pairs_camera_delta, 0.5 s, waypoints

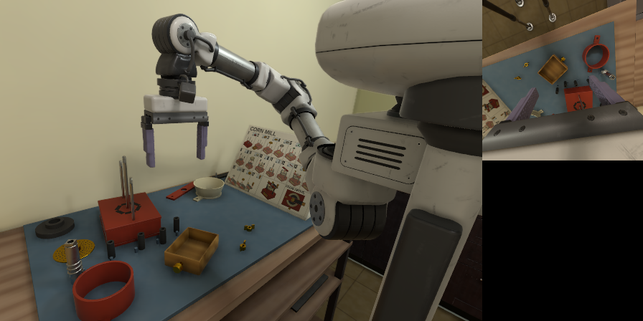R -131 -8 499, -7 95 30, -78 14 -62, 99. Base. Camera 1362, 7 -95 -30

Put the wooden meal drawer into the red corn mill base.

position x=-11 y=+121 z=+31 rotation rx=-2.2 ry=+31.2 rz=+9.8 grip=-63 | base forward=+0 left=+0 turn_left=+0.0
